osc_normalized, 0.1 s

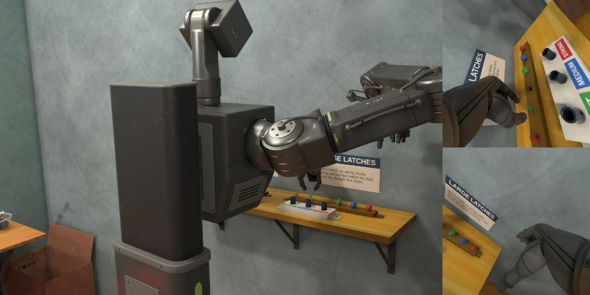R 535 -216 237, 0 0 -100, 100 0 0, 81, tips 13 -10 103, 18 89 104, 3 90 105, -11 90 102, -24 88 86. L 566 49 56, 29 18 -94, -55 83 -1, 12, tips 12 -22 104, 13 -57 106, 5 -37 59, -9 -33 54, -18 -33 49. Camera -734 -759 504, 72 66 -20, 67 -74 -3

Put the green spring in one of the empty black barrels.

[0.000, 0.000, 0.000, 0.000, 0.000, 0.000, -1.00, 0.000, 0.000, 0.000, 0.000, 0.000, 0.000, 0.000, 0.000, 0.000, 0.000, 0.000, 0.000, 0.000, 0.000, 0.000, 0.000, 0.000, 0.000, 0.000, 0.000, 0.000, 0.70, 0.000, 0.000, 0.000, 0.000, 0.000, 0.000, 0.000, 0.000, 0.000, 0.000, 0.000, 0.000, 0.003, 0.003, 0.009]
